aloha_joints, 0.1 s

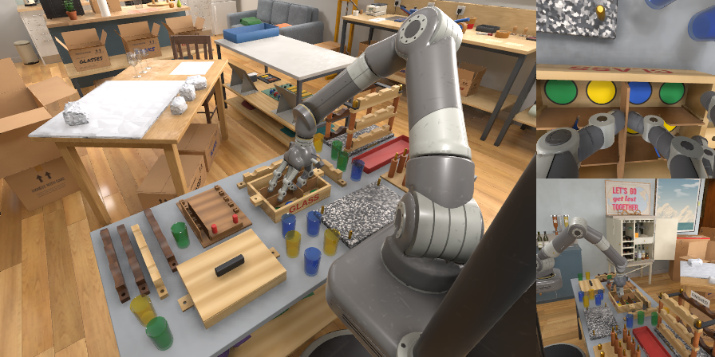R joints 47 48 41 106 -46 49 -92, 575 -104 83, 0 14 -99, 2 99 14, 0, tips 0 -12 175, 30 95 176, 0 9 177, -30 94 176. Torso joints 796. Base. Camera -80 447 784, 66 -43 -62, -56 -82 -3
[0.821, 0.831, 0.711, 1.842, -0.795, 0.857, -1.610, 0.00, 0.000, -0.012, 0.175, 0.030, 0.095, 0.176, 0.000, 0.009, 0.177, -0.030, 0.094, 0.176, 0.796, 0.000, 0.000, 0.000]

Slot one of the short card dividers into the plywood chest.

[0.808, 0.850, 0.695, 1.838, -0.804, 0.838, -1.598, 0.00, 0.000, 0.003, 0.168, 0.030, 0.095, 0.176, 0.000, -0.014, 0.165, -0.030, 0.094, 0.176, 0.796, 0.000, 0.000, 0.000]
